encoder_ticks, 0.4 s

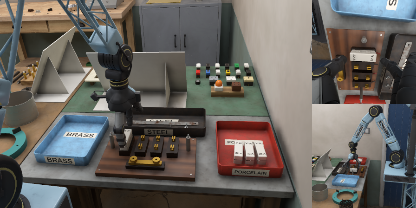R joints 12 24 -3 125 2 30 -21, 558 -133 77, 0 0 -100, 100 6 0, 99, tips 0 -62 176, 30 123 158, 0 60 179, -30 123 158. Torso joints 469. Camera -278 -450 686, 84 20 -50, 20 -98 -6
2183,2324,2008,3474,2075,2393,1813,99,0,-62,176,30,123,158,0,60,179,-30,123,158,469

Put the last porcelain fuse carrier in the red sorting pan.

2188,2344,2016,3478,2083,2371,1807,99,0,-62,176,30,125,157,0,60,179,-30,125,157,470
